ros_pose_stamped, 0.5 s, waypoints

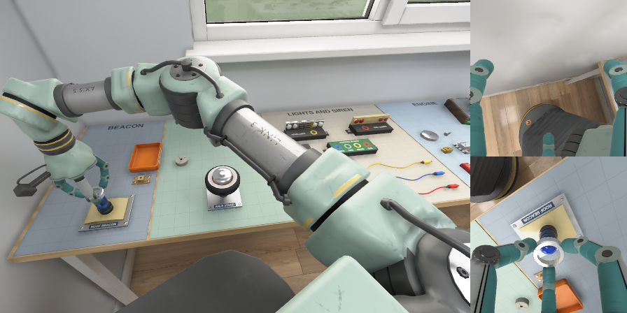R 552 69 92, 0 0 -100, 100 9 0, 37, tips 0 -26 146, 23 14 146, -23 14 146. L 45 385 410, 52 34 -78, 85 -17 49, 142, tips 0 82 147, 71 -41 147, -71 -41 147. Base. Head -33 44. Camera 94 -43 524, 61 -39 -69, -54 -84 0
right_pose: {position: {x: 0.5523, y: 0.0687, z: 0.0924}, orientation: {x: -0.674, y: -0.739, z: 0.000, w: 0.001}}
right_gripper: {position: 0.0372}
right_thumb: {thumb_x: 0.0000, thumb_y: -0.0262, thumb_z: 0.1461}
right_index: {index_x: 0.0225, index_y: 0.0142, index_z: 0.1459}
right_middle: {middle_x: -0.0231, middle_y: 0.0140, middle_z: 0.1458}
left_pose: {position: {x: 0.0446, y: 0.3855, z: 0.4098}, orientation: {x: 0.694, y: 0.640, z: 0.326, w: 0.052}}
left_gripper: {position: 0.1421}
left_thumb: {thumb_x: 0.0000, thumb_y: 0.0820, thumb_z: 0.1466}
left_index: {index_x: 0.0711, index_y: -0.0410, index_z: 0.1465}
left_middle: {middle_x: -0.0711, middle_y: -0.0410, middle_z: 0.1465}
base: {forward: 0.0000, left: 0.0000, turn_left: 0.000}
head: {pan: -0.575, tilt: 0.761}

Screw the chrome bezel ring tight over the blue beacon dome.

right_pose: {position: {x: 0.5517, y: 0.0678, z: 0.0615}, orientation: {x: -0.674, y: -0.739, z: 0.000, w: 0.001}}
right_gripper: {position: 0.0224}
right_thumb: {thumb_x: 0.0000, thumb_y: -0.0207, thumb_z: 0.1441}
right_index: {index_x: 0.0150, index_y: 0.0106, index_z: 0.1430}
right_middle: {middle_x: -0.0151, middle_y: 0.0090, middle_z: 0.1428}
left_pose: {position: {x: 0.0445, y: 0.3855, z: 0.4097}, orientation: {x: 0.694, y: 0.640, z: 0.326, w: 0.051}}
